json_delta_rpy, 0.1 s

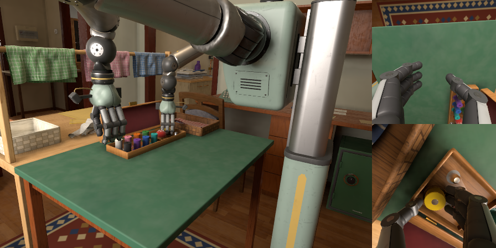R 528 -155 29, 2 -1 -100, -62 78 -2, 46, tips 0 -32 145, 23 32 147, 0 32 147, -23 29 146. L 396 341 158, 1 -1 -100, 98 -18 1, 49, tips 0 34 145, 23 -32 147, 0 -32 147, -23 -32 147. Base. Camera -148 809 389, 49 -83 -27, -85 -52 4

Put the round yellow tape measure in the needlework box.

{"right": {"position": {"x": 0.1, "y": -0.1, "z": 1.1}, "grip": 0.40}}
